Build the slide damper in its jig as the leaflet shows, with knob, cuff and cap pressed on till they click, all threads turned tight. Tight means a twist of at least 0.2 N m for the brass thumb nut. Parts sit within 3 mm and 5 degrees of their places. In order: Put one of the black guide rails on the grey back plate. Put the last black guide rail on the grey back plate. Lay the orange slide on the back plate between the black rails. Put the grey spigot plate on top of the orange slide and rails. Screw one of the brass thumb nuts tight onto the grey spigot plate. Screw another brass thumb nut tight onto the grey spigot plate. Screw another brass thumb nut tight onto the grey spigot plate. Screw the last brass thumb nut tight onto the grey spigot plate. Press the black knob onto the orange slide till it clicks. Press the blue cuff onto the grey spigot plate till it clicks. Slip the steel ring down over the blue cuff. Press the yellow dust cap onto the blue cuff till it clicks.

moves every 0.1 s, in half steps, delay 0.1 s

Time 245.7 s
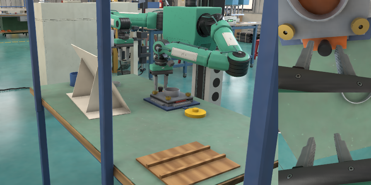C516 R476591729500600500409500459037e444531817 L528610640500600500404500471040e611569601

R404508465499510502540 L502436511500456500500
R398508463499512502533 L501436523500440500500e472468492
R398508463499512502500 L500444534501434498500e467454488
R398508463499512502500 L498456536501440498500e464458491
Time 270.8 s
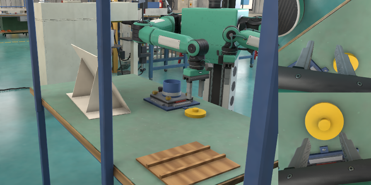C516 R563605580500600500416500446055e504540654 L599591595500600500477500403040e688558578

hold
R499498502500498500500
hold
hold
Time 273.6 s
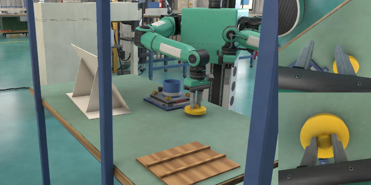C516 R563613580500600500417499445026e506545653 L599590595500600500477500403040e688558578

R480424565501494498500
R475428571
R471430573
R468436574
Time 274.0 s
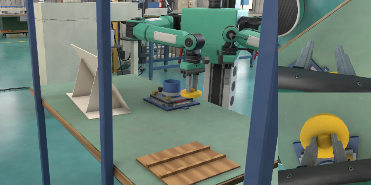C516 R559597592500600499419500442026e495536660 L599590595500600500477500403040e688558578

R460450575
R451468581502502501500
R447486583500504500500
R451500581500506500500
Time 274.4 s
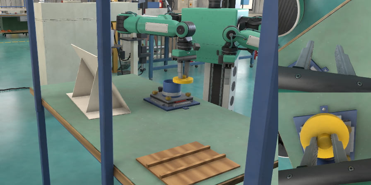C516 R551587608500600500419499442026e482530671 L599590595500600500477500403040e688558578

R459506566501506498500
R470506548503504500500
R486504527502502501500
hold
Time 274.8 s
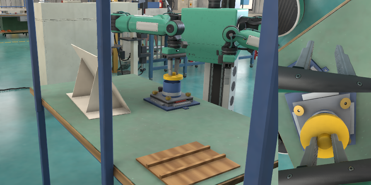C516 R541588621500600500417500445026e472530683 L599590595500600500477500403040e688558578

R500498503
hold
R499500502
R499510502
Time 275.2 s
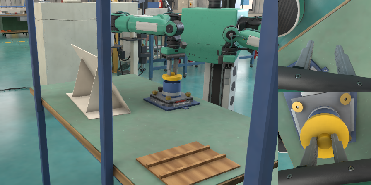C516 R541588622500600500416500445026e471530684 L599590595500600500477500403040e688558578

R500522503
R500526503
R500522503
R500510503
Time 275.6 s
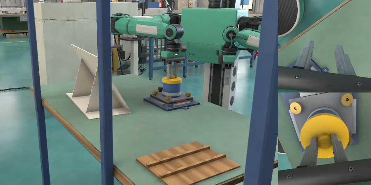C516 R541592622500600500416500445026e471533684 L599590595500600500477500403040e688558578

R500502503
hold
hold
R500506503
R500512503
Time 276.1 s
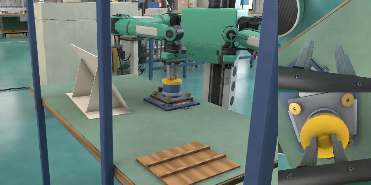C516 R541594622500600500416500445026e471533684 L599590595500600500477500403040e688558578

R500514503
R499518502
R498526503
R498530503
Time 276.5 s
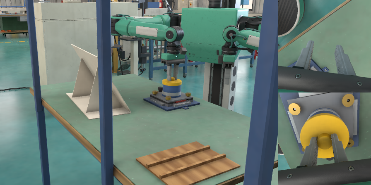C516 R541595622499600500416499445026e471534683 L599590595500600500477500403040e688558578

R499530504
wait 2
R499512504
R499496504
R499492504
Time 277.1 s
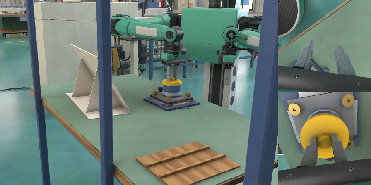C516 R541595622500600499416499445026e471535683 L599591595500600500477500403040e688558578

hold
hold
hold
R499494504
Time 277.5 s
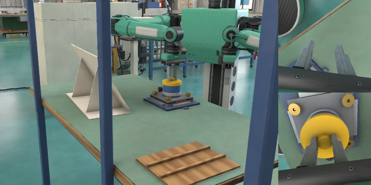C516 R541595622500600500416499445026e471534684 L599590595500600500477500403040e688558578

R499496504500500500518
R499498504
hold
hold
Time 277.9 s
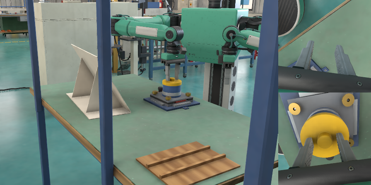C516 R541594622499600500416499445044e471534684 L599590595500600500477500403040e688558578

hold
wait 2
R500472503e499482502
R499444504e502464501
R495420511
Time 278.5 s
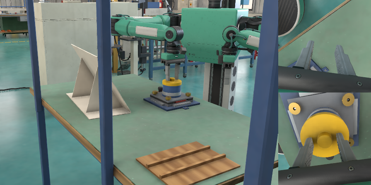C516 R541593622500600500416500445044e471533684 L599590595500600500477500403040e688558578

R486412519500502500500
R474408533
R468420544
R470436540
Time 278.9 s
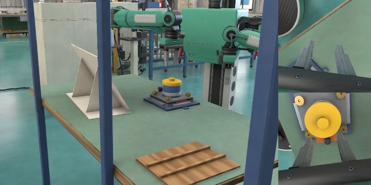C516 R538575626500600499416499446044e469523688 L599590595500600500477500403040e688558578

R479454529501498498500
R488474516
R497490508
hold
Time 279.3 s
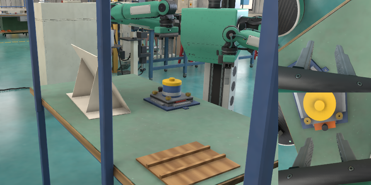C516 R533565632500600500416500445044e465519696 L599590595500600500477500403040e688558578

hold
hold
hold
hold
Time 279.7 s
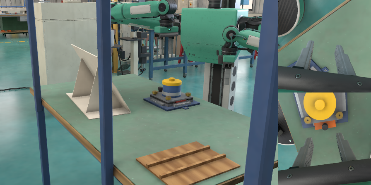C516 R533564632500600500416500445044e465519696 L599590595500600500477500403040e688558578

hold
hold
hold
hold
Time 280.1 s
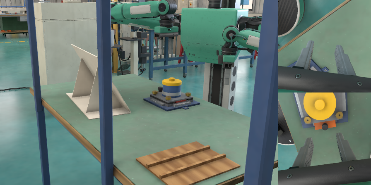C516 R533565632500600500416500445044e465519695 L599590595500600500477500403040e688558578

done
